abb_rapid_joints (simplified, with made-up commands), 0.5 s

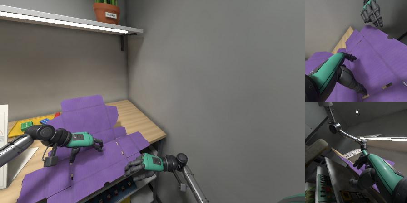R joints 8 12 9 93 102 -81 -86, 450 -123 2, 23 77 -59, 17 57 81, 41, tips 15 19 124, 24 75 125, 6 75 126, -10 40 66, -21 39 60. L joints 69 28 -61 77 78 -61 -47, 605 40 35, 21 2 -98, -18 98 -2, 96, tips 15 12 123, 24 -104 125, 6 -106 125, -10 -40 66, -21 -39 59. Torso joints 226. Base. Head -26 17. Camera 151 -41 490, 81 -42 -42, -43 -90 6
T_ROB_R: MoveAbsJ [7.6,12.1,8.5,93.3,102.3,-81.3,-85.8], v10, fine, tool0;
T_ROB_R: g_MoveTo 41.3;
T_ROB_R: Set_thumb [15.1,18.5,124.1];
T_ROB_R: Set_index [24.0,74.8,125.1];
T_ROB_R: Set_middle [5.9,74.9,125.6];
T_ROB_R: Set_ring [-9.6,40.3,65.7];
T_ROB_R: Set_little [-21.5,39.2,59.6];
T_ROB_L: MoveAbsJ [68.7,27.8,-60.6,76.9,78.3,-60.9,-46.8], v10, fine, tool0;
T_ROB_L: g_MoveTo 96.0;
T_ROB_L: Set_thumb [15.1,11.9,123.1];
T_ROB_L: Set_index [23.9,-104.3,124.8];
T_ROB_L: Set_middle [5.9,-105.8,125.1];
T_ROB_L: Set_ring [-10.1,-40.2,65.9];
T_ROB_L: Set_little [-21.1,-38.7,59.4];
Set_torso [226.0];
Set_base [0.0,0.0,0.0];
Set_head [-26.0,17.1];

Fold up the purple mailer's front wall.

T_ROB_R: MoveAbsJ [13.3,13.5,2.2,87.7,103.4,-77.7,-86.8], v80, fine, tool0;
T_ROB_R: g_MoveTo 41.4;
T_ROB_R: Set_thumb [15.0,18.6,124.1];
T_ROB_R: Set_ring [-9.6,40.3,65.2];
T_ROB_R: Set_little [-21.3,39.2,59.7];
T_ROB_L: MoveAbsJ [67.3,27.1,-61.1,75.4,77.9,-59.1,-48.2], v40, fine, tool0;
T_ROB_L: Set_thumb [15.9,12.3,122.8];
T_ROB_L: Set_index [24.0,-105.6,124.3];
T_ROB_L: Set_middle [5.8,-105.1,125.1];
T_ROB_L: Set_ring [-10.2,-40.4,66.1];
T_ROB_L: Set_little [-20.7,-38.7,59.4];
Set_base [-0.1,-0.1,0.0];
